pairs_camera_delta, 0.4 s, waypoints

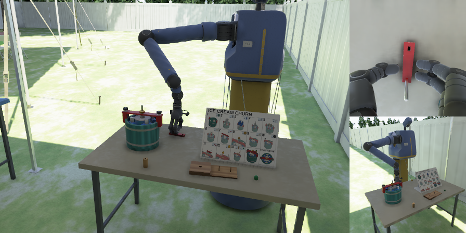R 14 105 2011, -2 93 35, -40 32 -86, 36, tips 0 -30 158, 15 28 160, -15 28 160. Base. Camera 822, 1 -94 -35

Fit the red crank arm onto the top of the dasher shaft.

position x=-1 y=+20 z=+7 rotation rx=+0.0 ry=+0.3 rz=-0.1 thumb thumb_x=+0 thumb_y=+0 thumb_z=+0 index index_x=+0 index_y=+0 index_z=+0 middle middle_x=+0 middle_y=-1 middle_z=+0 | base forward=+0 left=+0 turn_left=+0.0
